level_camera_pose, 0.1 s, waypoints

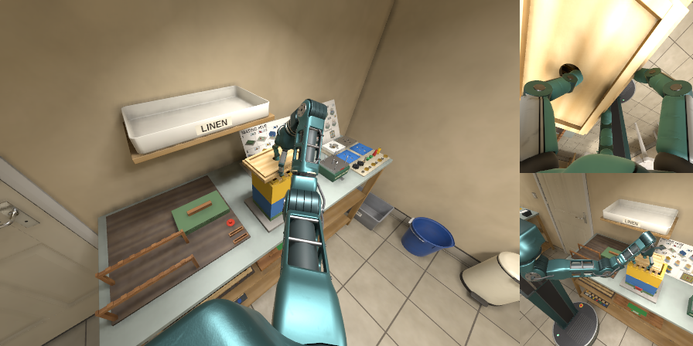R 101 433 532, -1 100 0, 61 0 -79, 82, tips 0 -45 154, 44 26 153, -44 25 153. Base. Head 55 42. Camera 1594, 0 67 74, 100 0 0
R525608383499600500561500421082t500500500i500500500m500500500 B500500500 E500500

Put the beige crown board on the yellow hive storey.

R533608385497600501558503419067t500520496i489493499m511494499 E496500
